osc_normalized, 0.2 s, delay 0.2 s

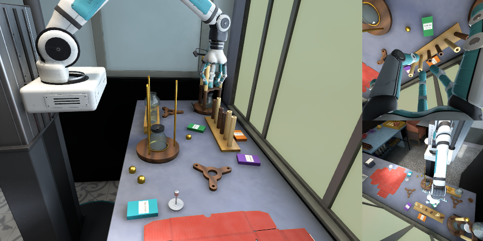R 640 130 277, -3 -2 -100, 99 -10 -3, 35, tips 0 -26 146, 112 -36 129, 15 20 147, -15 20 147, -113 -37 129. Base. Camera 298 -767 531, 20 88 -43, 98 -20 4

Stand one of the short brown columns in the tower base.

[0.160, 0.071, -0.175, 0.008, -0.011, 0.002, 0.56, 0.000, 0.000, 0.000, 0.000, 0.000, 0.000, 0.000, 0.000, 0.000, 0.000, 0.000, 0.000, 0.000, 0.000, 0.000, 0.000, 0.000, 0.000]
